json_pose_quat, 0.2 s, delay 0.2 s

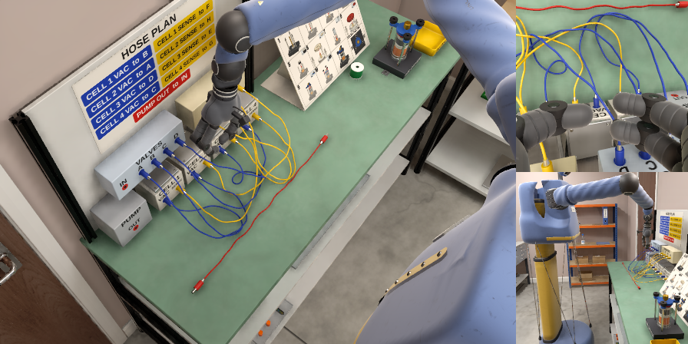R 764 -48 226, 1 22 -98, 1 98 22, 18, tips 0 -21 159, 15 20 160, -15 19 160. Base. Camera 115 464 1319, 39 -40 -83, -72 -70 0
{"arm": {"position": [0.764, -0.048, 0.226], "rotation": [0.004, 0.004, 0.994, 0.111], "gripper": 0.018, "thumb": [0.000, -0.021, 0.159], "index": [0.015, 0.020, 0.160], "middle": [-0.015, 0.019, 0.160]}, "base": [0.000, 0.000, 0.000]}

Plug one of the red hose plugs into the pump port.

{"arm": {"position": [0.729, -0.157, 0.226], "rotation": [0.009, 0.146, 0.985, 0.088], "gripper": 0.017}}
